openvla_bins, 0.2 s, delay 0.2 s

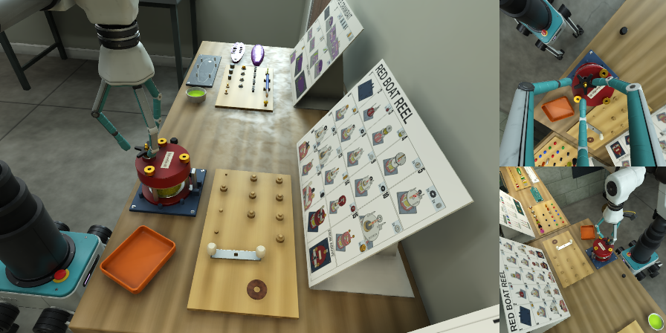R -212 -44 605, -6 73 68, 99 -6 15, 48, tips 0 -33 199, 25 14 199, -25 15 199. Base. Camera 530, 6 -73 -68

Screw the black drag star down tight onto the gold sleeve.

127 128 128 134 65 71 68 128 128 128 128 128 128 128 128 128 128 128 128
